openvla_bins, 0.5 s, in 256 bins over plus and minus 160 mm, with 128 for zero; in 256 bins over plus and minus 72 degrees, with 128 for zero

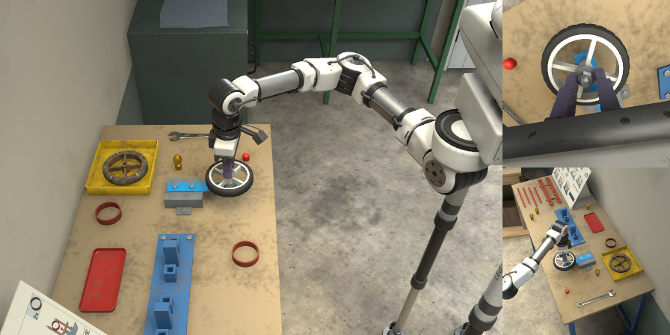R -57 3 1302, 0 72 70, -15 69 -71, 26. Base. Camera 1013, 0 -72 -69

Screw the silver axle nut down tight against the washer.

128 128 128 128 128 128 0 128 128 128
